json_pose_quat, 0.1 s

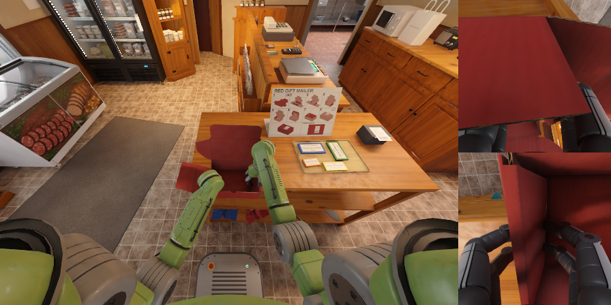R 477 -136 888, 0 -1 -100, 4 100 -1, 23, tips 19 -21 145, 18 18 144, -18 18 144, -18 -21 145. L 484 90 887, 50 10 -86, 3 99 13, 0, tips 18 10 146, 18 -4 146, -18 -7 145, -18 7 146. Base. Head 0 52. Camera 106 -1 1601, 62 0 -78, 0 -100 0
{"right": {"position": [0.477, -0.136, 0.888], "rotation": [0.001, -0.018, -1.000, 0.006], "gripper": 0.023, "thumb": [0.019, -0.021, 0.145], "index": [0.018, 0.018, 0.144], "middle": [-0.018, 0.018, 0.144], "ring": [-0.018, -0.021, 0.145]}, "left": {"position": [0.484, 0.090, 0.887], "rotation": [0.256, 0.032, 0.964, 0.060], "gripper": 0.000, "thumb": [0.018, 0.010, 0.146], "index": [0.018, -0.004, 0.146], "middle": [-0.018, -0.007, 0.145], "ring": [-0.018, 0.007, 0.146]}, "base": [0.000, 0.000, 0.000], "head": [0.000, 0.902]}

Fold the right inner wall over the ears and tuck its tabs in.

{"right": {"position": [0.478, -0.139, 0.889], "rotation": [0.002, -0.018, -1.000, -0.016], "gripper": 0.007, "thumb": [0.019, -0.011, 0.142], "index": [0.018, 0.005, 0.139], "middle": [-0.018, 0.005, 0.139], "ring": [-0.018, -0.005, 0.140]}, "left": {"position": [0.484, 0.091, 0.881], "rotation": [0.251, 0.032, 0.966, 0.062], "thumb": [0.019, -0.003, 0.139], "index": [0.017, 0.009, 0.140], "middle": [-0.019, 0.006, 0.140], "ring": [-0.019, -0.007, 0.140]}}
